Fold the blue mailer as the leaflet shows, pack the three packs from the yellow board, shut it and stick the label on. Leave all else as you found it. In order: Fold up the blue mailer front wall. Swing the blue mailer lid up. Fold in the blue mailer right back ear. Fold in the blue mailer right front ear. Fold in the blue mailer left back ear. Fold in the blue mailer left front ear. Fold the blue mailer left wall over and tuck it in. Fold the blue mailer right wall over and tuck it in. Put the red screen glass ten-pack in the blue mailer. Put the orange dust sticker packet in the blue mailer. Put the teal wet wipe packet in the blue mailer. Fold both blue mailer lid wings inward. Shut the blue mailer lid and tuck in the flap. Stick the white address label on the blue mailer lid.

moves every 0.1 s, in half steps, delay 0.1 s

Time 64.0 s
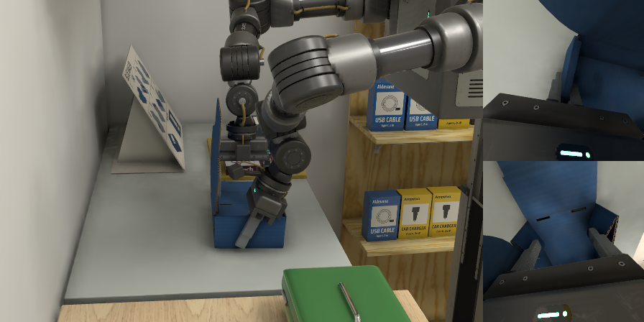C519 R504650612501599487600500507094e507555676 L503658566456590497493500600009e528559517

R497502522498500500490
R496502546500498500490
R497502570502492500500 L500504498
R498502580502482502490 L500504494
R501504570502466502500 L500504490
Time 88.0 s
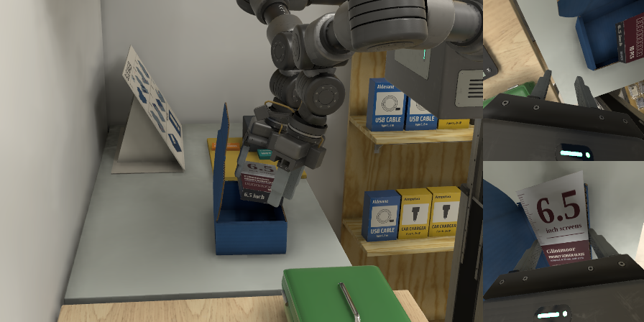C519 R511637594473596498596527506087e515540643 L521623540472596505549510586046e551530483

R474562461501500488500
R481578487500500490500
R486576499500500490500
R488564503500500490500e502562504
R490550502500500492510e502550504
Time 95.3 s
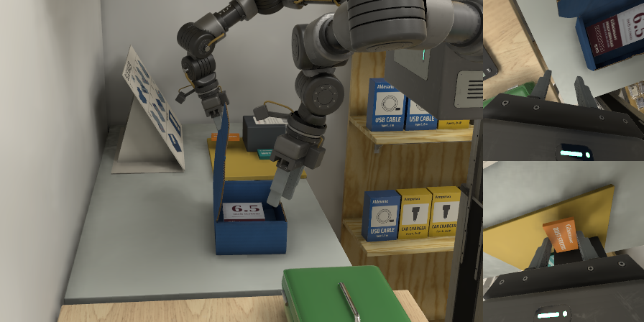C519 R492643718533594501498500600049e520543728 L521623540472596505549510586046e551530483

R518422447498516500500
R528462411498530500500
R535492386496536500500
R537500382496538502500
R537500380494540502500e504514508
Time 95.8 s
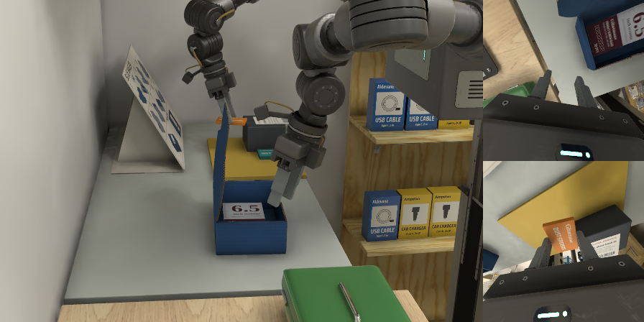C519 R498633699531595493519501598049e523539732 L521623540472596505549510586046e551530483

R539500378494540504500
R538500376494540504500
R538502376494540504500
R536502376494540502500
R537502378494540502500
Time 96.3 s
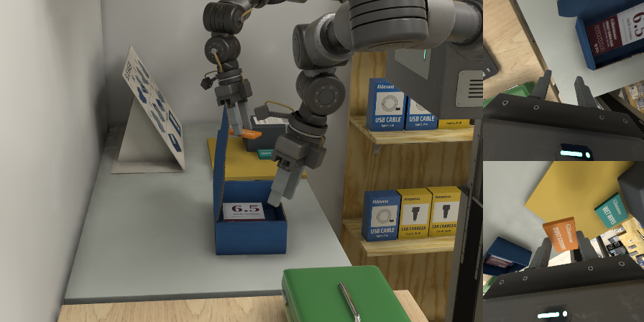C519 R506633671524595481549506587049e522544731 L521623540472596505549510586046e551530483

R536500376494540502500e476518463
R537500378494540502500
R532500376496538504500
R528504377496538504500
R520504375496540504500
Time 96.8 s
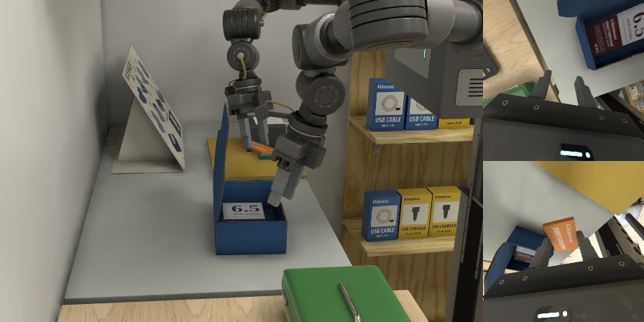C519 R514633642513595472573510567049e515549719 L521623540472596505549510586046e551530483

R514506377494540502500
R508508377494540502500e469518399
R505508378494538504500
R503510378496538504500
R500506376496538504500
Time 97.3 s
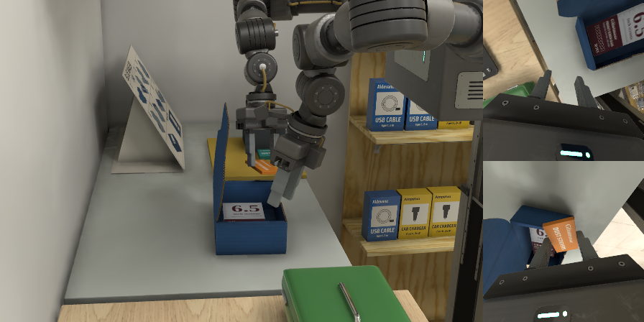C519 R516635613501594466590514540049e508554695 L521623540472596505549511586046e551530483

R500510378496538504500
R501510378496538504500
R501510378496538504500
R501508386496536504500e515512381
R501506424496524502500e514506419
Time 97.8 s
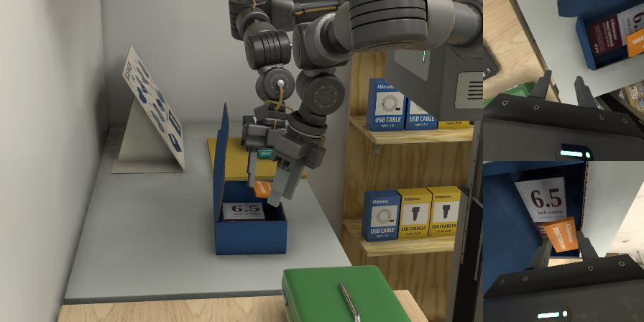C519 R516637584488593465598517511049e509558666 L521623540472596505549510586046e551530483

R501502468498512502500
hold
hold
R498500504
hold
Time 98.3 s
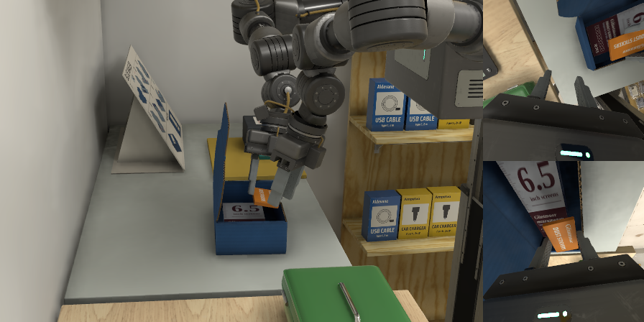C519 R516637580485592465598518505049e509558661 L521623541472596505549510586046e551530483

R498502494
R489518478502500494500
R478536465502500490500
R479552471501500488500
R485556485500500490500
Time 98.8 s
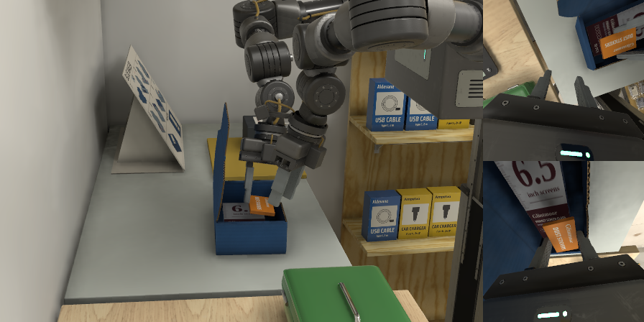C519 R513643575490594466599512506049e511562657 L521623540472596505549510586046e551530483

R492552498500500492500
R496542500500500492510
R498524502500500496508
hold
hold
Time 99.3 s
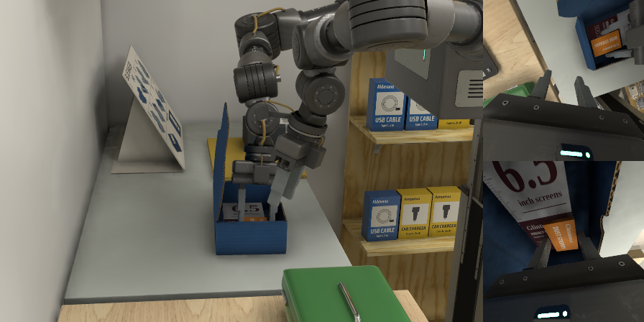C519 R511651575495594466600507506057e512568657 L521623540472596505549510586046e551530483

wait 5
R500498502
hold
hold
hold
R502462502498500504500
